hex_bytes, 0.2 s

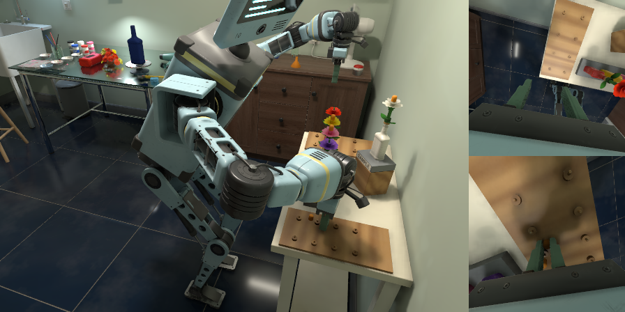R 272 674 667, -1 100 -1, -47 -2 -88, 14. L 410 423 1234, 0 100 -1, -31 -1 -95, 60. Base. Camera 1479, 0 55 84, 100 -1 0

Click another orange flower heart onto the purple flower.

8008017E7800800800FFE800800800800800800755800800800
